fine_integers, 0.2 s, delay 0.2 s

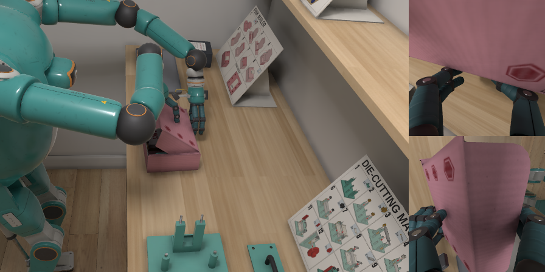R 432 -49 947, 14 1 -99, -99 -3 -14, 110, tips 0 -64 145, 12 63 147, -12 62 147. L 578 12 868, 3 -42 -91, -3 91 -42, 48, tips 0 33 145, 12 -32 147, -12 -31 147. Base. Camera 292 -1074 1723, 22 75 -62, 97 -18 13
43218,-4936,94669,-21767,21201,-1418,11000,0,-6444,14504,1152,6292,14684,-1152,6240,14674,57754,1229,86822,-572,30483,-6699,4759,0,3311,14532,1152,-3182,14671,-1151,-3133,14673,0,0,0

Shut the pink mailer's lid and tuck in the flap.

46385,-4909,93641,-21223,20635,-2545,10734,0,-6223,14615,1152,6150,14706,-1152,6161,14699,57779,1247,86832,-579,30479,-6691,4751,0,3326,14516,1152,-3156,14669,-1152,-3168,14679,-6,-2,0
